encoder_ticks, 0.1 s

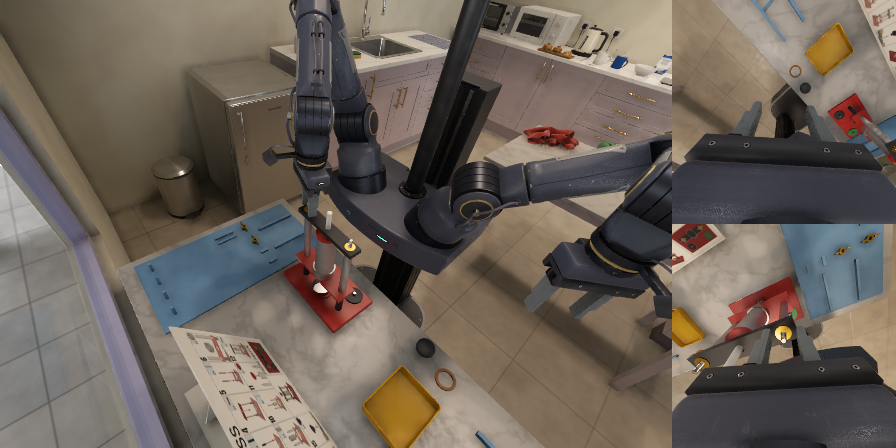R joints -20 23 16 113 -26 60 71, 354 -56 282, 0 0 -100, -34 -94 0, 36. L joints -56 -39 -54 107 -50 98 43, 253 441 365, 0 0 -100, 65 -76 0, 63. Torso joints 590. Base. Camera 713 362 762, -53 -48 -70, -73 67 9
1823,2306,2224,3336,1751,2725,2855,36,1407,1610,1439,3270,1474,3168,2542,63,590,0,0,2048

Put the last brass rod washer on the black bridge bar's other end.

1823,2297,2226,3321,1759,2748,2849,36,1407,1610,1439,3270,1474,3168,2542,63,590,0,0,2048
